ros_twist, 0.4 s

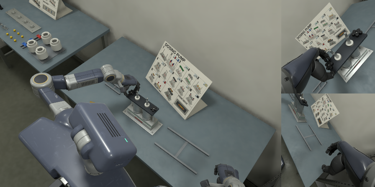R 375 -299 1115, 0 0 -100, 87 50 -1, 43, tips 15 18 124, 23 76 125, 7 76 125, -10 40 66, -21 39 60. L 502 322 1058, -1 0 -100, -95 31 1, 43, tips 15 -18 124, 23 -75 125, 6 -76 125, -10 -40 66, -22 -39 59. Base. Camera -71 -271 2123, 45 41 -79, 67 -74 0

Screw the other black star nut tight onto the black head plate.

right_twist: {linear: {x: 0.001, y: 0.000, z: 0.000}, angular: {x: 0.00, y: 0.00, z: 0.00}}
right_gripper: {position: 0.043}
right_thumb: {thumb_x: 0.000, thumb_y: 0.000, thumb_z: 0.000}
right_index: {index_x: 0.000, index_y: 0.000, index_z: 0.000}
right_middle: {middle_x: 0.000, middle_y: 0.000, middle_z: 0.000}
right_ring: {ring_x: 0.000, ring_y: 0.000, ring_z: 0.000}
right_little: {little_x: 0.000, little_y: 0.000, little_z: 0.000}
left_twist: {linear: {x: 0.001, y: 0.000, z: 0.000}, angular: {x: 0.00, y: 0.02, z: 1.47}}
left_gripper: {position: 0.043}
left_thumb: {thumb_x: 0.000, thumb_y: 0.000, thumb_z: 0.000}
left_index: {index_x: 0.000, index_y: 0.000, index_z: 0.000}
left_middle: {middle_x: 0.000, middle_y: 0.000, middle_z: 0.000}
left_ring: {ring_x: 0.000, ring_y: 0.000, ring_z: 0.000}
left_little: {little_x: 0.000, little_y: 0.000, little_z: 0.000}
cmd_vel: {linear: {x: 0.000, y: 0.000}, angular: {z: 0.000}}
